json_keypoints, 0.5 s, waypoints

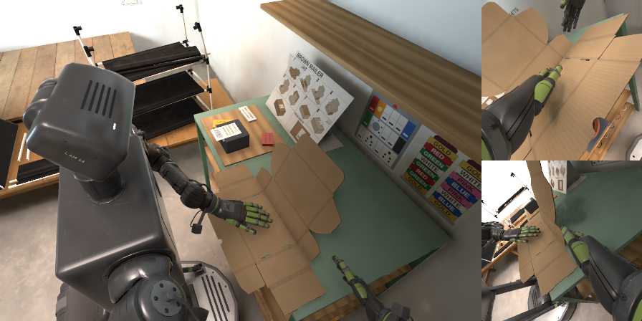R 431 -264 857, -72 53 -45, 66 73 -20, 28, tips 56 104 75, 26 140 101, 4 154 102, -17 145 98, -40 123 85. L 310 35 774, 20 -11 -97, -87 43 -23, 29, tips 56 -104 74, 27 -143 97, 5 -153 102, -18 -144 98, -40 -123 85. Base. Camera 140 -377 1611, 26 62 -74, 92 -40 -1
{"right": {"points": [517.3, -327.2, 911.4, 415.1, -281.4, 862.0, 446.8, -246.3, 852.5], "thumb": [55.7, 103.7, 74.8], "index": [26.4, 140.5, 100.8], "middle": [4.1, 153.5, 102.2], "ring": [-17.5, 145.0, 97.6], "little": [-39.8, 122.5, 85.5]}, "left": {"points": [285.2, 48.2, 890.4, 288.4, 46.1, 768.0, 331.2, 24.9, 779.3], "thumb": [55.8, -104.0, 74.3], "index": [26.8, -143.4, 96.9], "middle": [4.7, -152.8, 102.4], "ring": [-18.0, -144.4, 97.6], "little": [-40.2, -123.1, 84.8]}, "base": [0.0, 0.0, 0.000]}

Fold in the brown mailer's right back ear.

{"right": {"points": [513.1, -325.4, 914.0, 411.1, -279.8, 864.1, 442.8, -244.8, 854.6], "thumb": [56.2, 103.8, 74.0], "index": [26.7, 143.4, 96.9], "middle": [4.0, 153.5, 102.3], "ring": [-17.3, 144.3, 98.3], "little": [-40.2, 121.8, 86.0]}, "left": {"points": [280.5, 49.9, 891.6, 284.4, 47.6, 769.2, 327.1, 26.4, 780.8], "thumb": [55.8, -104.1, 74.2], "index": [26.4, -142.7, 97.3], "middle": [4.7, -153.0, 102.1], "ring": [-18.0, -144.3, 97.9]}, "base": [-61.4, 26.1, -0.003]}
